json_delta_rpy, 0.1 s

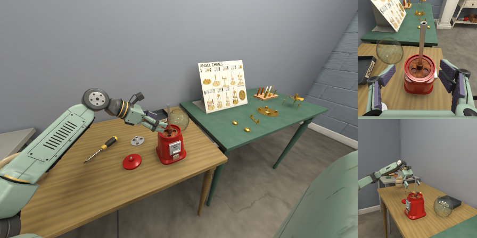R 651 -218 218, -8 -81 -59, -100 9 1, 99. Base. Camera 229 -49 522, 70 -46 -55, -55 -83 0

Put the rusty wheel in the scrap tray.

{"arm": {"position": {"x": -1.7, "y": -2.1, "z": -1.2}, "rotation": {"roll": 0.2, "pitch": -0.1, "yaw": 0.0}}}
